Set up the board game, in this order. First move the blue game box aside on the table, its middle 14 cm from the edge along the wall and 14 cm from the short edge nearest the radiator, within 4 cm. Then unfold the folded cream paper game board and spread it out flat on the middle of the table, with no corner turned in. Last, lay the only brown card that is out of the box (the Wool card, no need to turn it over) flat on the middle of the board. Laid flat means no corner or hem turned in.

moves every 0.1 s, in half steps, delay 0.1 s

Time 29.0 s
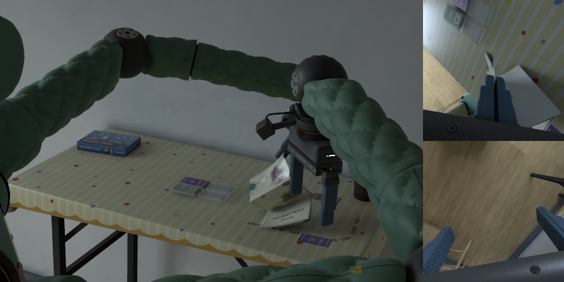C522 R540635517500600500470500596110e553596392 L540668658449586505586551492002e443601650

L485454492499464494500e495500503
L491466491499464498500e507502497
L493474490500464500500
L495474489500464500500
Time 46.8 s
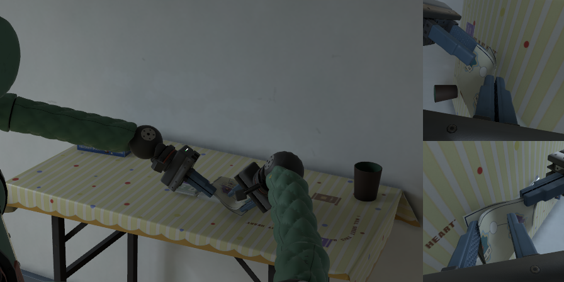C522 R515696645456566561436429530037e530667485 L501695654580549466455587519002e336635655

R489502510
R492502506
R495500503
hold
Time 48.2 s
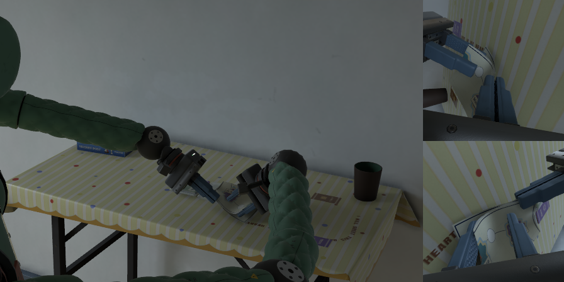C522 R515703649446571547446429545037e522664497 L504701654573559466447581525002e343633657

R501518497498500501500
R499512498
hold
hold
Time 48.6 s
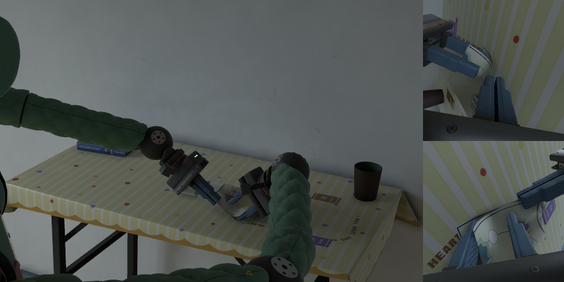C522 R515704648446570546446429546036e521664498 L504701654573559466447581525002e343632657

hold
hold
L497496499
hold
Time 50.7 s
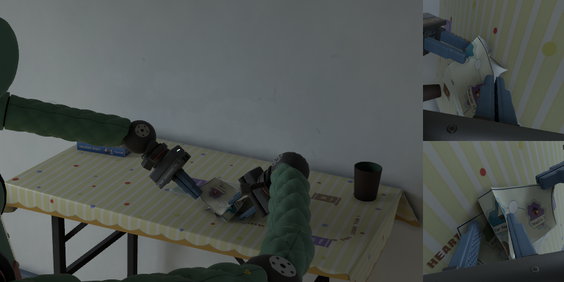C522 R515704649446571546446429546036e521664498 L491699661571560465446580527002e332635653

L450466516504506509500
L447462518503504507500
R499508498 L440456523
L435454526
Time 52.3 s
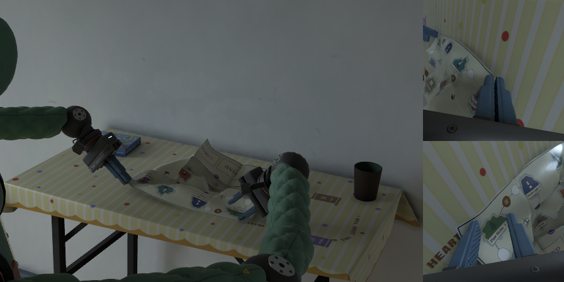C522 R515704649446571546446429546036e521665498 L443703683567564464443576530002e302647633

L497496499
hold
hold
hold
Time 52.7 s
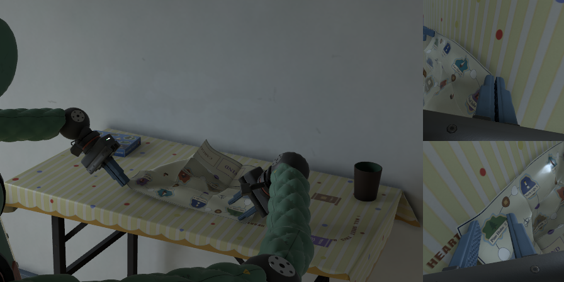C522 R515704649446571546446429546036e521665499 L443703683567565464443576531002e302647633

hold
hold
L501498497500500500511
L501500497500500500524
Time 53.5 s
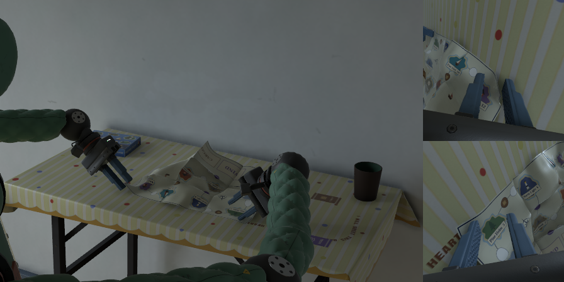C522 R515704649446571546446429546036e521664499 L443704683567565464443576530026e302647633

L480484509
L464470521503500501500
L467458542507500510500
L482454561512500521500
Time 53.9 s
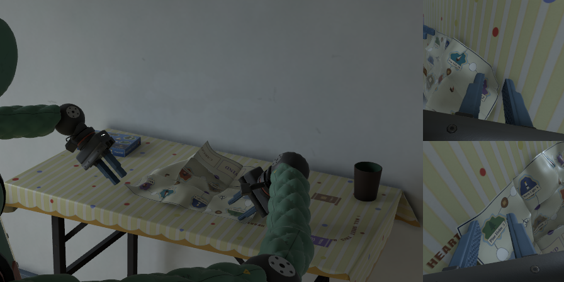C522 R515704648446571546446429546036e521665498 L437699688565567465441574532026e300645632

L505458573513500529500e556460549
L521464578516500530492e577462561
L543478579515500528500e589462564
L560490578514500525486e607466569
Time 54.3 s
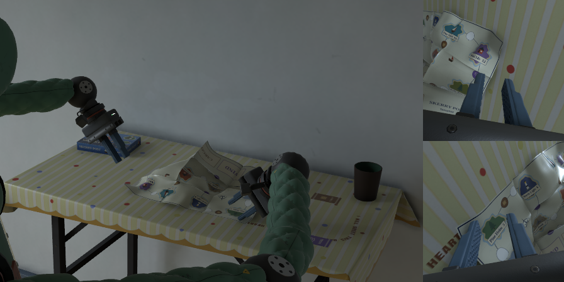C522 R515704649446571546447429546036e521665499 L441692705550583473427556539018e313637643

L573498576512500521500
L579502576511500519496
L575504571511500519500
L573504567510498517495
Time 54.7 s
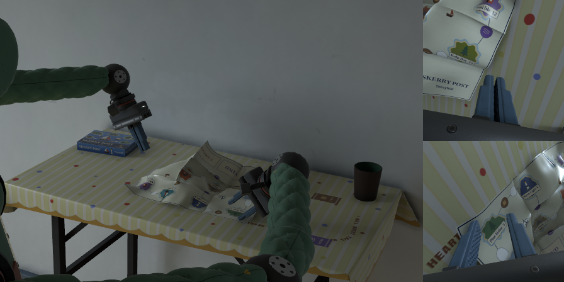C522 R515704649446571546446429546036e521664498 L457693721537591479420542543003e337631655

L558504553509498514500
L539500537507500510500
L519498518
R497508499 L506496504503500501500
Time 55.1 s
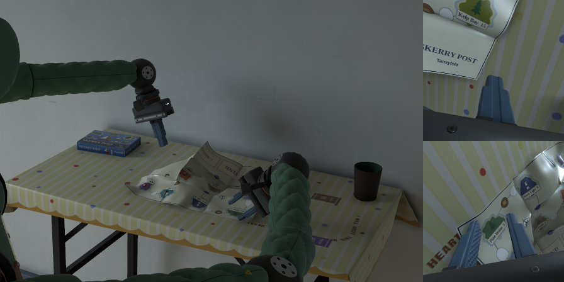C522 R515704649446571546447429546036e521664498 L467694730530594483417534544000e351628660

hold
hold
L517504494
R499508498 L536510488
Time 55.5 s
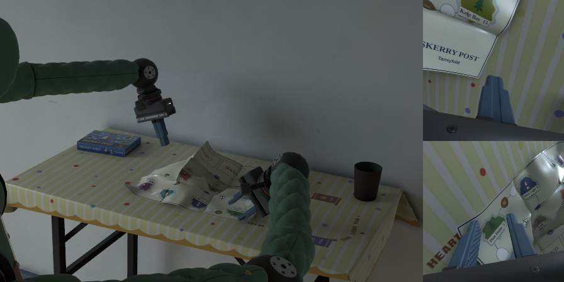C522 R515704649446571546446429546036e521665498 L468694730530594484417534544000e353628660

L548512484
R501508497 L550512483
L548514484
R499508498 L538518487
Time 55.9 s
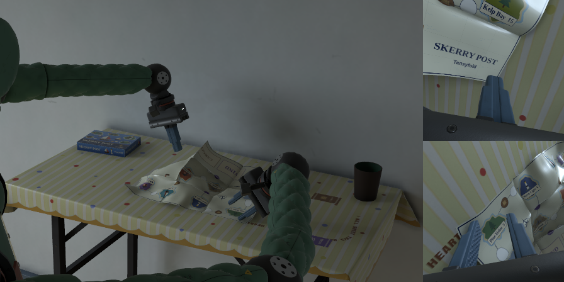C522 R515704649446570546447429546036e521665498 L479698727530594484417534544000e360628662

L526520490
L513524494
L505526496
L501526497e529500504
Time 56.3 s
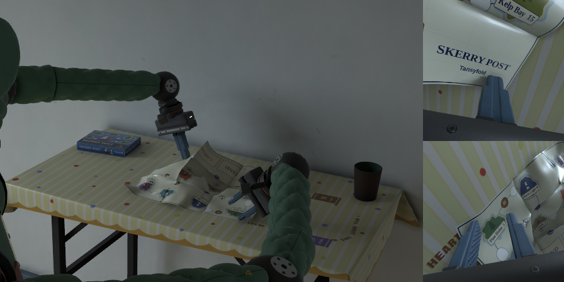C522 R515704649446571546447429546036e521665498 L483705726530594484417534544000e364628663

L501524497e529500504
L499522498e527502505
L489514505e520504504
L477502513e512504503
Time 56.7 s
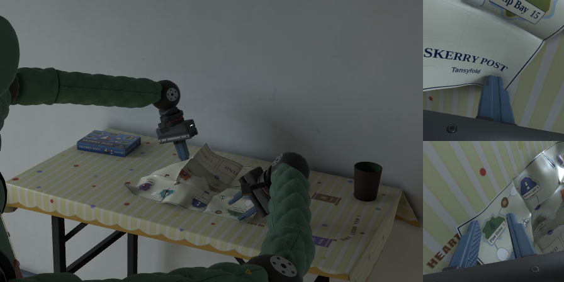C522 R515704648446570546447429546036e521664498 L482709727530594484417534544000e365628663

L470500516e510502502
L470500516501500502500
L468500517
L470500516
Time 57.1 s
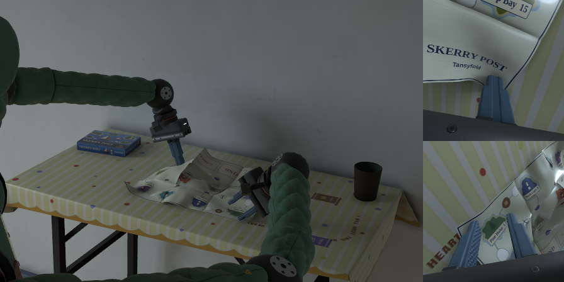C522 R515704649446570546447429546036e521664498 L477709730530594484417534544000e362628662

L471500518
L471500518
L472500515
L473500513
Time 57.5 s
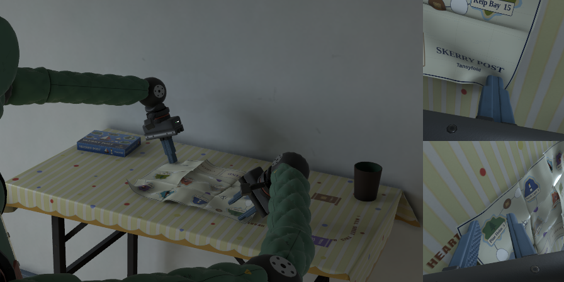C522 R515704649446570546447429546036e521664498 L471709734530594484417534544000e360628662

L482500508
hold
hold
hold
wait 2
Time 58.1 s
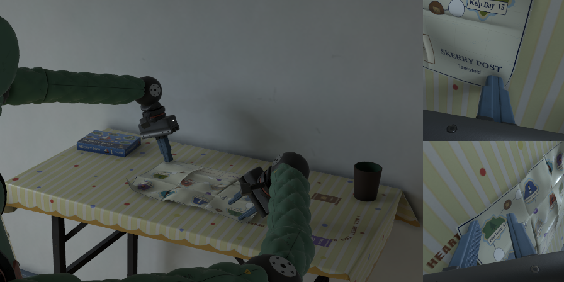C522 R515704649446571546446429546036e521664498 L469709736530594484417534544000e360628662

L496474495
L492448488
L484436461
L472444431
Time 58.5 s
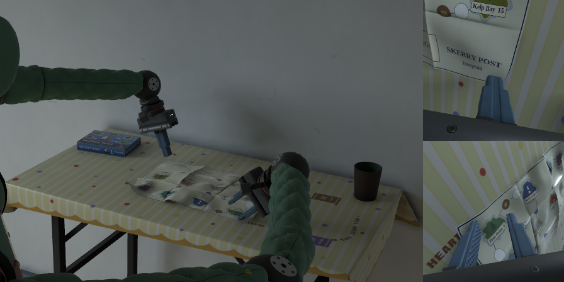C522 R515704649446571546447429546036e521664498 L467701732529594484417533544000e354628661

L463460411
R497508499 L461476401e431516475
L459484398
R499508498 L459488398
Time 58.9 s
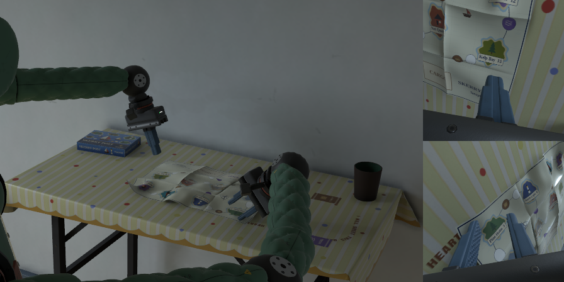C522 R515704649446571546446429546036e521665498 L459695713529594485417533545000e335631655

L458498400
L461506406
L469506424e462510480
L477504445
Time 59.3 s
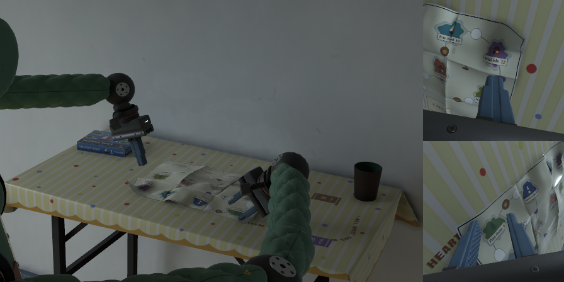C522 R515704648446571546446429546036e521665498 L451696694529594485417533544000e321633648

L487502473
L495500489
hold
hold
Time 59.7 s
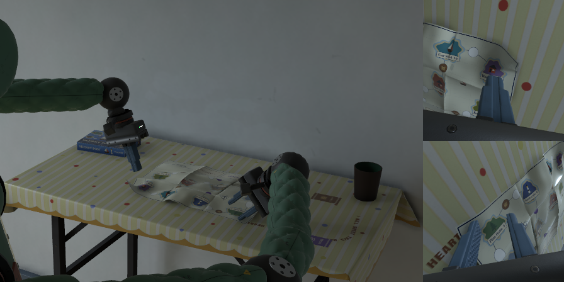C522 R515704649446571546446429546036e521665498 L450696690529594484417533544000e319633646

L496514491
L492532484
L488538484
L486532484
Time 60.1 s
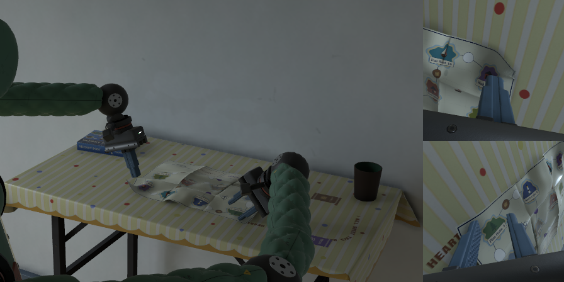C522 R515704649446571546446429546036e521665498 L449702688529594484417533544000e318633646

L484524485
L481520487e497506497
L482518489
L482514491
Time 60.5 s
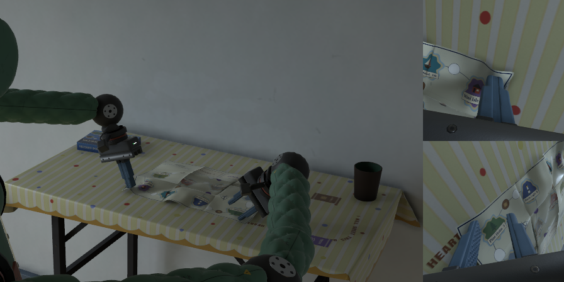C522 R515704649446571546446429546036e521664498 L445707686529594484417534544000e315634644

L480508494
L479500499
L478500499
L480500500
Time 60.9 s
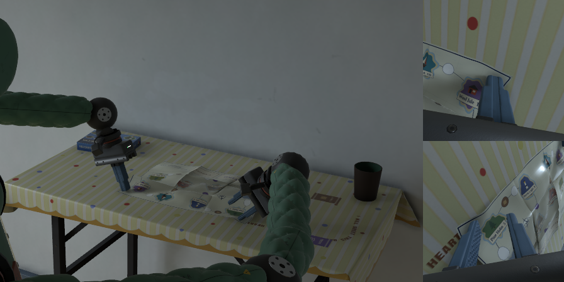C522 R515704649446570546447429546036e521665499 L441709685530594484417534544000e312634642

L487500500
hold
hold
hold
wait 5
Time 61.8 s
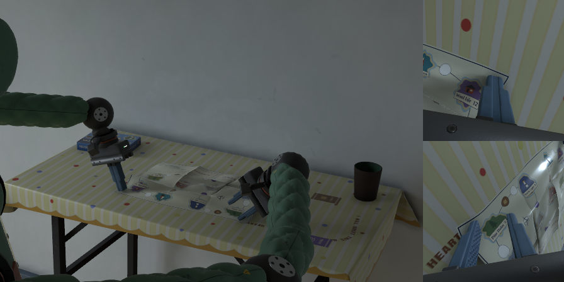C522 R515704649446571546446429546036e521665499 L440709685530594484417534544000e311634641

L499476503
L507452510e516502510
L525446530e538500524
L541454551e559498537
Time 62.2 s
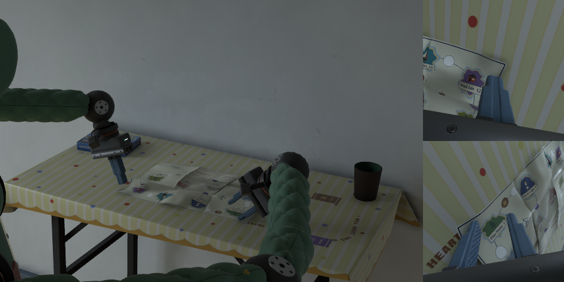C522 R515704649446571546446429546036e521665499 L443700690529594484417534544000e313634643

L546476556
L537500547
L520524528
L510536513
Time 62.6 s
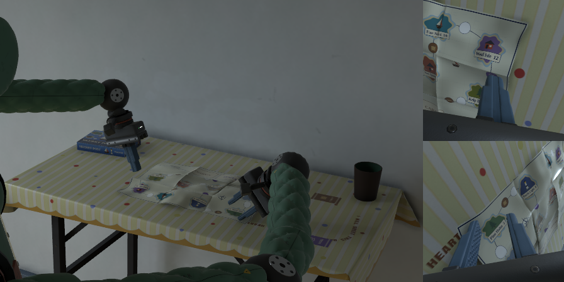C522 R515704649446571546447429546036e521664498 L450703699529594484417533544000e323632649

L502538504
L500530500
L501494497
L510454498
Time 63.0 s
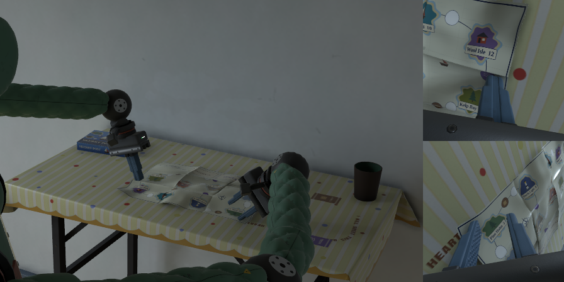C522 R515704649446571546447429546036e521664498 L450707700529594484417533544000e324632649

L534432497502500504500e534498517
L558430497504500509500e565496531
L582452497509500514500
R501508497 L596474497510500517500
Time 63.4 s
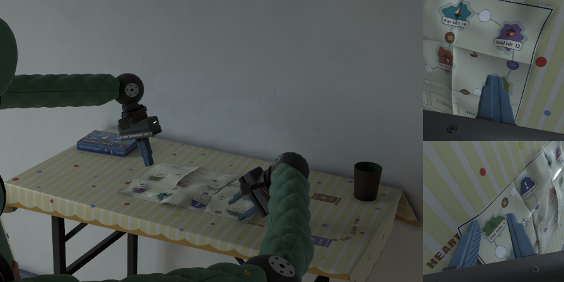C522 R515704649446570546447429546036e521665498 L465694700522597488415525546000e334631654

L601484495510500517500
L601484495510500517500
L601484495510500517500
R499508498 L601484495510500517500
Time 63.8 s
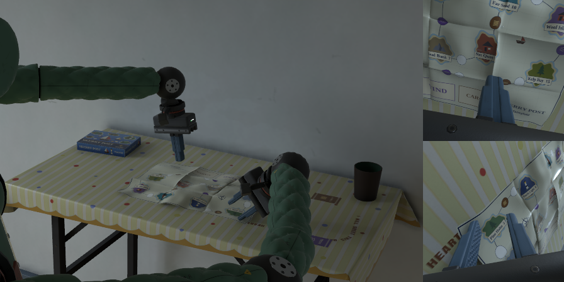C522 R515704649446570546447429546035e521664498 L487691699509599495412510547000e359627662

Re482506517 L602488492510500517500e639480519
L601494490509500515500
L606496486507500510500
L602506483
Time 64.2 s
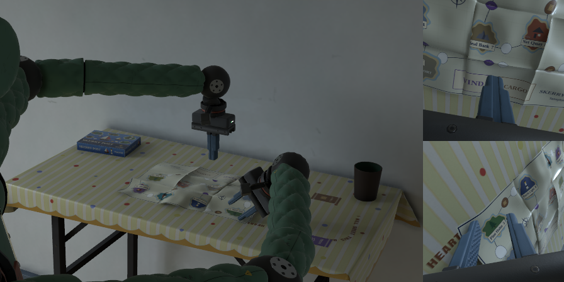C522 R515704649446570546447429546035e521665498 L507691698499600500412500547000e385623665

L603512479
L602516477e621500490
L602516477e619500485
L595514480e612504481
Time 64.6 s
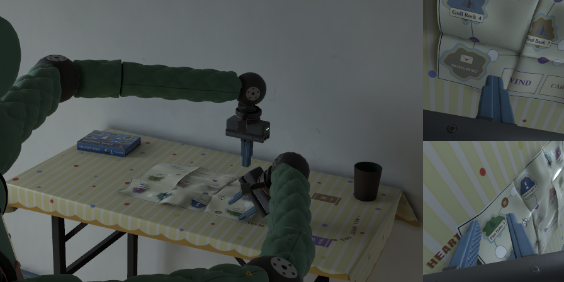C522 R515704649446570546447429546035e521665498 L529695694499600500412499547000e407622663

L576512482
L551508487
L523502494
hold
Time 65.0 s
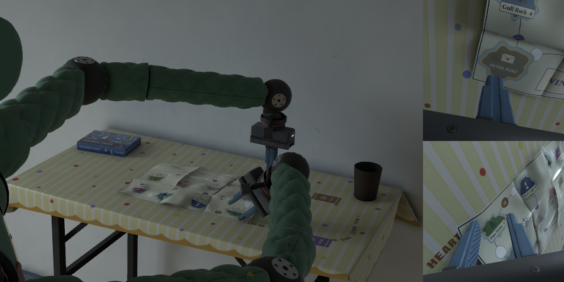C522 R515704649446570546447429546036e521665498 L542697691499600500412499547000e420623660

hold
L499496498
L501500497
L502512499
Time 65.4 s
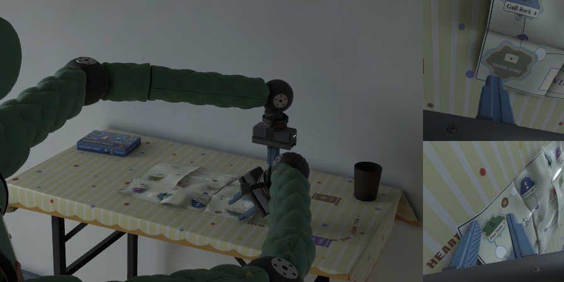C522 R515704649446570546447429546036e521665498 L542698691499600500412500547000e420623660

L503526501
L504538503
L505540502
L505534502
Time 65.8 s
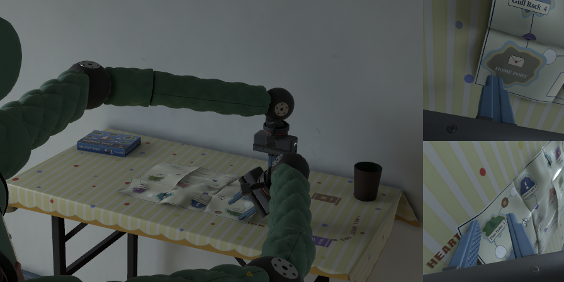C522 R515704649446570546447429546036e521665498 L543705692499600500412500547000e422626660

L505528502e535514490
L509514505
L512500508
L512500508
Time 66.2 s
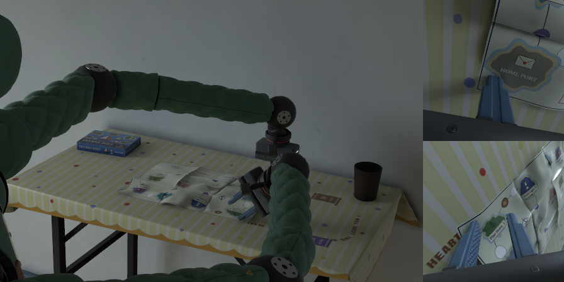C522 R515704649446570546447429546036e521664498 L546709694499600500412500547000e426627659

L514498507
L509498505
hold
hold
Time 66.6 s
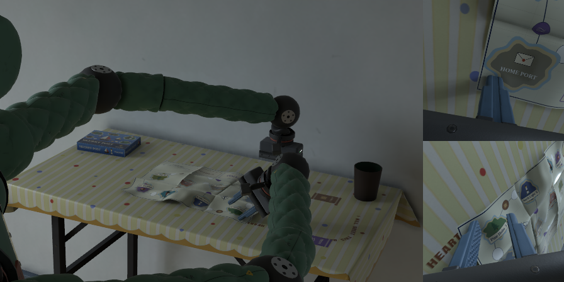C522 R515704649446570546447429546036e521664498 L547709695499600500412500547000e428627658

hold
R499486498 L498472496
R501464493500502500506 L506446493500500500526
R510440473 L529432478
R521432450502500499511 L556436459500498500540
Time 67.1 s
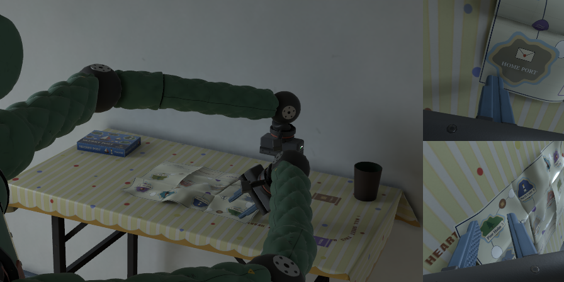C522 R516699647446571546447429547042e524662495 L550701693500600499412500547013e429625658

R532442432 L578458446501498502540
R537456423500500500508 L589482445501496502540
R539462418 L590508447500498500534
R538464421500498500509e537492441 L576524454500498500500e602518448
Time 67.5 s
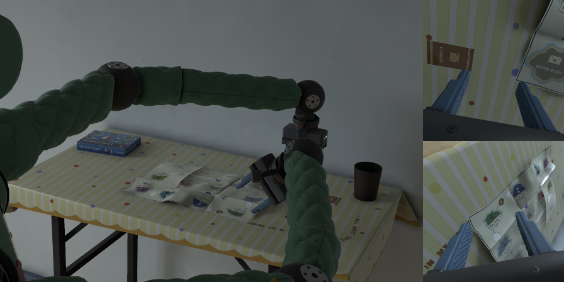C522 R524688631447571547447429546059e535660480 L569697683499600500411499545087e446625651

R539462418 L554532464
R539460418500500500508 L532528479
R536462421 L510518489
R534466427500500500504 L504504494
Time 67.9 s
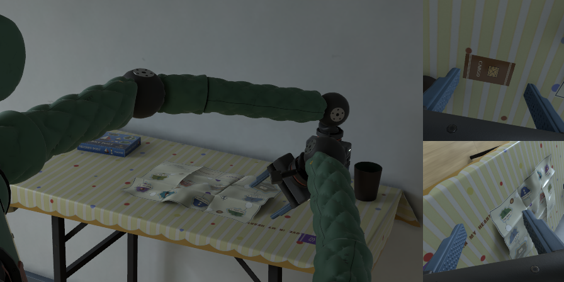C522 R533681614447571547446429546076e544658464 L577704677498600499411499545087e455627646

R530474440 L501496497
R518482458 L497496499
R506490480
R501494493
